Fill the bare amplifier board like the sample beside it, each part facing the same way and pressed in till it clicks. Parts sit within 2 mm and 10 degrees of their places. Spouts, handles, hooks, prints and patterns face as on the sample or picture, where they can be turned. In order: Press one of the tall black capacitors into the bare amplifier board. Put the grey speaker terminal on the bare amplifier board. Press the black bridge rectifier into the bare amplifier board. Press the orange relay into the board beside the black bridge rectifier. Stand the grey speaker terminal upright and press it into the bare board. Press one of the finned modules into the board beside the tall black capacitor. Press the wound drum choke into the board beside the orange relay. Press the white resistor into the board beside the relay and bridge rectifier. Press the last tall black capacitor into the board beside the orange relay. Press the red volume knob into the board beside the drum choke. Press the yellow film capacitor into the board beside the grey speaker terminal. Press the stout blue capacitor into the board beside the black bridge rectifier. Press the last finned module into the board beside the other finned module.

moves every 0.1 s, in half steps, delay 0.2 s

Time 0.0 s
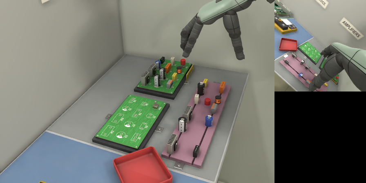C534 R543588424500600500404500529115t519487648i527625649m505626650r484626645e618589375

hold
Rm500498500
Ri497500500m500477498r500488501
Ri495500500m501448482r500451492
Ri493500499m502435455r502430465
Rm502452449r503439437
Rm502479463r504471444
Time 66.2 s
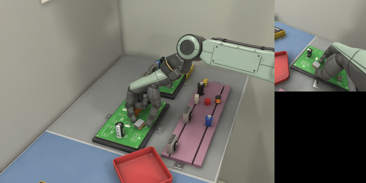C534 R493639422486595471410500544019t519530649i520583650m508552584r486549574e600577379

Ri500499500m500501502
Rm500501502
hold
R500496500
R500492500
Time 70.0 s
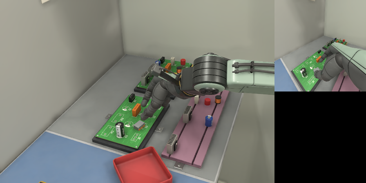C534 R497624416442581505508500600023t519527649i520585650m508552589r486548579e617577372

R503504483503556511500
R501502482506556510500
R500502484506550510500
R500506488503538507500
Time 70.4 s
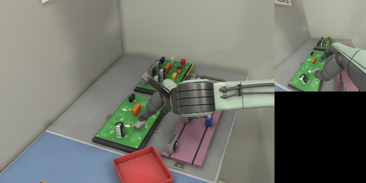C534 R498624413441575531546500589023t519527649i520585650m508552589r486548579e608578374

R500510496502524501500
R501520498500512500500
R500532500
R500534500
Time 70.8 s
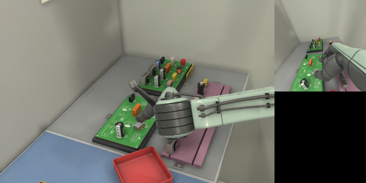C534 R498626412447570547566500575023t519527649i520585650m508552589r486548579e595577372

R500526500
R500516500
R500508500
hold
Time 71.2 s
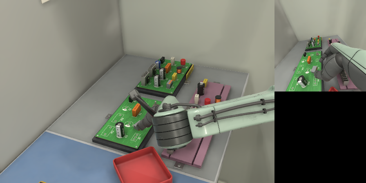C534 R498632412448571548567500574023t519527649i520585650m508552589r486548579e593577372

hold
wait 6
R499502502
R498504503
R494508506
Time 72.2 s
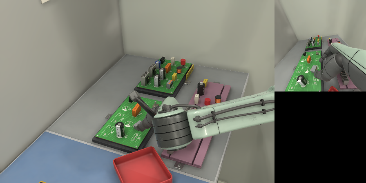C534 R498633412448571547567500574023t519527649i520585650m508552589r486548579e593577372

R490514508
R486520512
R483522513
R484520511500502500500
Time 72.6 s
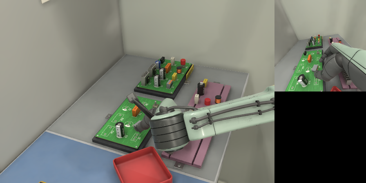C534 R497635414447571547567500574023t519527649i520585650m508552589r486548579e591576371

R489516510
R493510508
hold
R499502502
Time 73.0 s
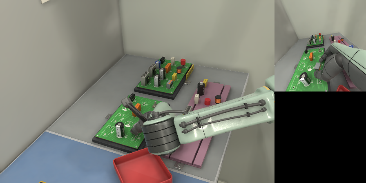C534 R493640416448571548568500574023t519527649i520585650m508552589r486548579e586575371

R500502500
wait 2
Rt499502500i500497500
Rt500505500i501494500
hold
Rt500505500i501494500
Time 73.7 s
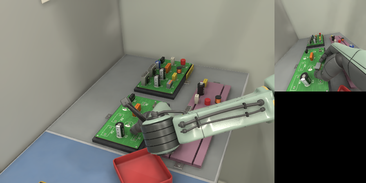C534 R493640416448571548568500574022t520527649i520585650m508552589r486548579e585575372

Rt499504500i500494500
Rt499504500i500494500
Rt499501499i500498499
Rt499506498i501495498m500500498r500500499
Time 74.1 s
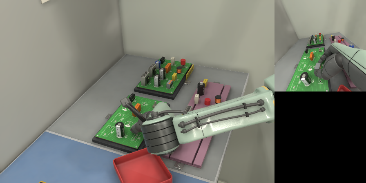C534 R493640416448571548568500574015t521531649i520578651m508552589r486548579e585575371

Rt499507498i501494498m500500496r500500496
Rt499505499i500497499
Rm500500496r500500496
R500496500m500500496r500501497
R500492500
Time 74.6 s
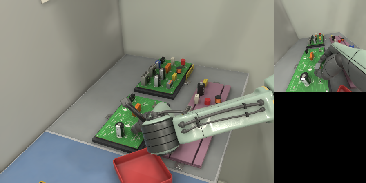C534 R493640416448571548568500574014t520532648i521577650m508552586r486548576e585575371

R500488500
R500484500
R499466502
R499448502
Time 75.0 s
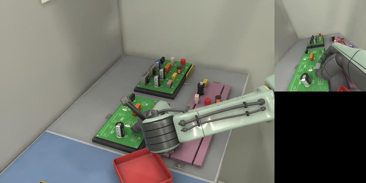C534 R493638416448571548568500574014t519532648i521577650m508552582r486549573e586575372

R500444500
R503452502498500499500
R514470511494498494500t501505499i500495499m500500499r500501499
R527486521489496487500t501504499i500496499
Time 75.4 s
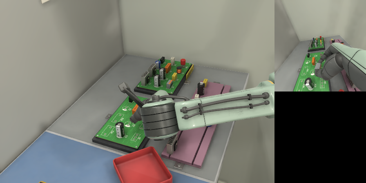C534 R493628416448571547568500574014t519532648i521577650m508552582r486549573e589576372

R547494538479494476500
R564494552472492469500
R575494558469492463500r500500501
R578496560466490459500t501505499
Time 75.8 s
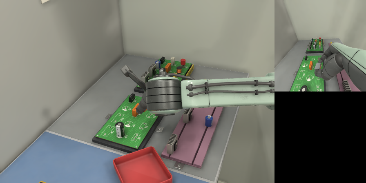C534 R500624421455581539565500576014t520532648i521577650m508552582r486550572e594577373

R579498563467490457500i501495499m500500499r500500499
R580498564468490456500t501506499i501494499m500501498r500500498
R580498564468490453500t501507499i501493499m500501497r500501497
R579500566469490451500m500501497r500501497
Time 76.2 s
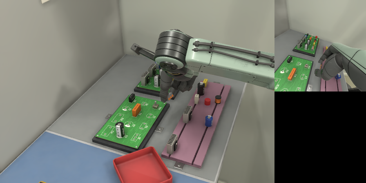C534 R518624434481597513559501580014t520532648i521577650m508552581r486550573e597577376

R579502566470490452500i501493498m500500497r500501497
R580502564471490450500m500500498
R580504564472490449500
R577504562473490451500
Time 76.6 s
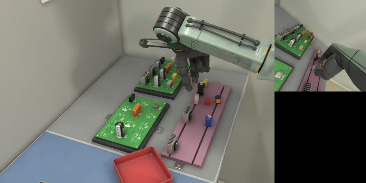C534 R537624447516598489553501585014t520532648i521577650m508554578r486551569e590576383

R572504555475490455500
R563506547482490459500
R543512533490492471500
R524518519494496483500
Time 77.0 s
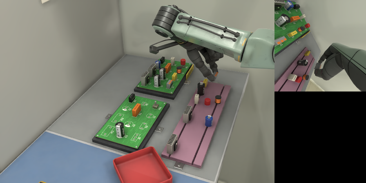C534 R556625460550582472547502588014t521532649i521577650m508554577r486551568e583573394

R511532509498498492500t501506499i501495499m500501499
R502542504t500504499i500497499m500500501r500500501
R499542502m500499503r500499502
R498538499i500496499m500499504r500499503
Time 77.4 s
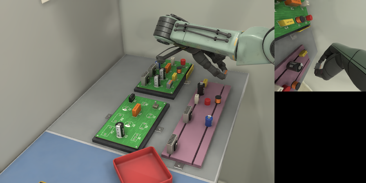C534 R563629465563571469544501590014t521532649i521577650m508554577r486551568e580571398

R498526499t501505499i501495499
R498510499t500504499m500500501
R500502500t500503500i500496500
Rm500500501r500500501
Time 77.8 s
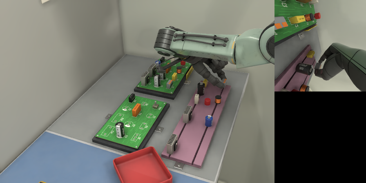C534 R563637465564571469544500590014t521532648i521578650m508553580r486550571e578570399

Ri500496499
Rm500500502r500499501
hold
hold
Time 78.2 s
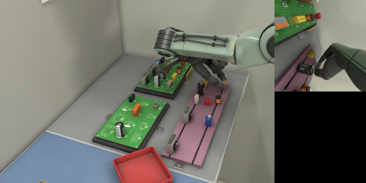C534 R563637465563571469544500590014t521532649i520577651m508553580r486550572e578570399

hold
R500500500498500499500
R500502500499500497500
R499504502
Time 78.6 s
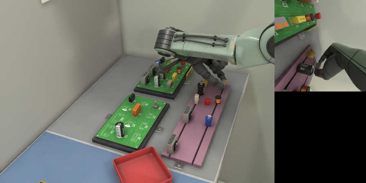C534 R563637465563571469544500590014t521532649i521577650m508553582r486549572e578570399

R499506502498500499500
R500508500
R500508500500500500500
R500508500
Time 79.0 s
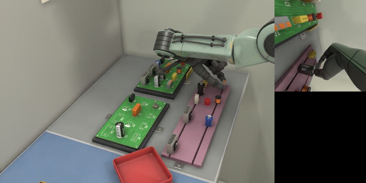C534 R563638466564570468544500590014t521532649i521577650m508553582r486549572e577569400

R501506498
R501504498
R500504500
hold
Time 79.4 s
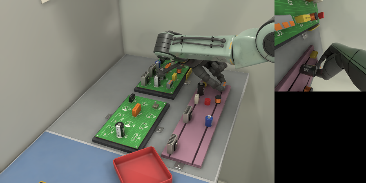C534 R563640466564570469544500590014t521532649i521577650m508553582r486549572e577569401

hold
hold
hold
R500502500
R500504500
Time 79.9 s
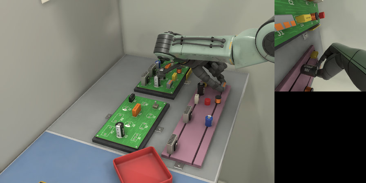C534 R563640466564570469544500590014t521532649i521577650m508553582r486549572e576569401

R500504500
hold
hold
Ri500498499r500500501
